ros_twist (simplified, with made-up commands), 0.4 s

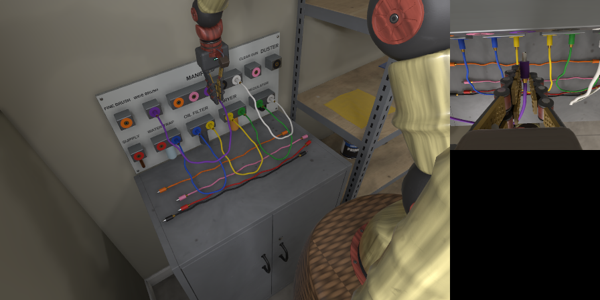R 719 100 299, 9 1 -100, 14 -99 1, 12. Base. Camera -45 309 781, 71 -19 -68, -36 -93 -11

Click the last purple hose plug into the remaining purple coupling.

twist: {linear: {x: 0.020, y: 0.002, z: -0.003}, angular: {x: -0.01, y: -0.01, z: 0.01}}
gripper: {position: 0.000}
cmd_vel: {linear: {x: 0.000, y: 0.000}, angular: {z: 0.000}}
